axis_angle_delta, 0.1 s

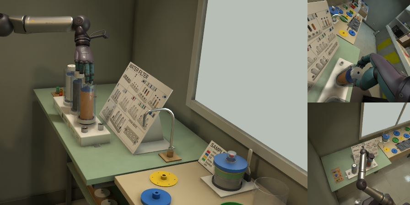R 594 -109 244, 1 0 -100, -18 -98 0, 34, tips 14 22 124, 23 70 125, 6 72 125, -10 42 56, -22 41 51. Base. Camera 91 -1597 744, 46 82 -35, 89 -46 8

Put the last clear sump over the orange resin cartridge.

position: -0.1 0.0 -0.2; rotation: -0.01 0.09 -1.00 6.0; gripper: 3.3; thumb: 0.0 -0.2 0.0; index: 0.0 0.1 0.0; middle: 0.0 0.1 0.0; ring: 0.0 -0.1 0.1; little: 0.0 0.0 0.0
base: 0.0 0.0 0.0
